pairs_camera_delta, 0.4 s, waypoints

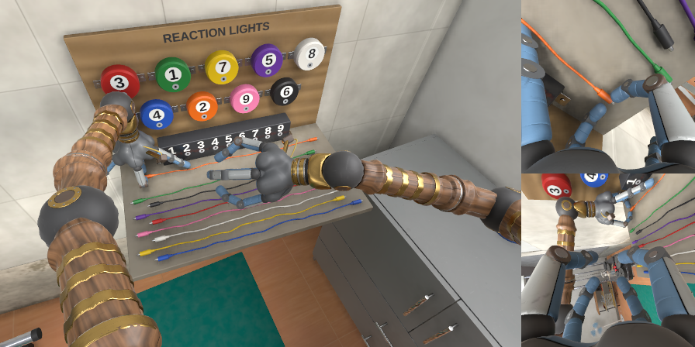R -92 1 758, -93 2 38, 4 100 3, 55, tips 0 -37 179, 37 0 179, 0 37 179, -37 0 179. L -379 11 1033, -4 64 76, 33 73 -60, 18, tips 0 19 161, 141 0 162, 0 -19 160, -145 0 159. Base. Camera 821, 4 -64 -77

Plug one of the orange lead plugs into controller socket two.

R: position x=+0 y=+0 z=+0 grip=+1 index index_x=+0 index_y=+0 index_z=+0 middle middle_x=+0 middle_y=+0 middle_z=+0 ring ring_x=+0 ring_y=+0 ring_z=+0 | L: position x=+0 y=+5 z=+8 rotation rx=+0.1 ry=-0.1 rz=+0.1 grip=-1 thumb thumb_x=+0 thumb_y=+0 thumb_z=+2 index index_x=+5 index_y=+0 index_z=-4 middle middle_x=+0 middle_y=-1 middle_z=+2 ring ring_x=-1 ring_y=+0 ring_z=-1 | base forward=+0 left=+0 turn_left=+0.0
